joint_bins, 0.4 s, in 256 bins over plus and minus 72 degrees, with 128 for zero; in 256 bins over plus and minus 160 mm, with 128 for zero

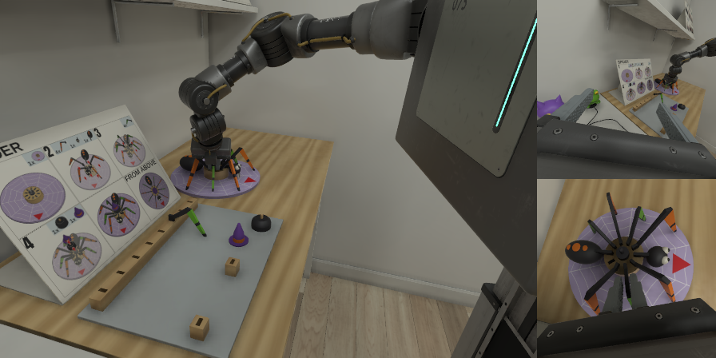R joints 83 42 -120 77 -73 -28 33, 539 -545 72, 8 -57 -82, -99 -14 0, 14. L joints 17 50 0 107 -54 18 -129, 545 293 306, 51 -85 -15, -86 -51 -4, 110. Torso joints 833. Base. Camera 316 362 485, 5 -90 -44, -100 -8 5

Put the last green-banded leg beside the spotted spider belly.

137 127 125 136 122 135 149 31 128 128 128 128 128 128 128 255 127 128 128 128
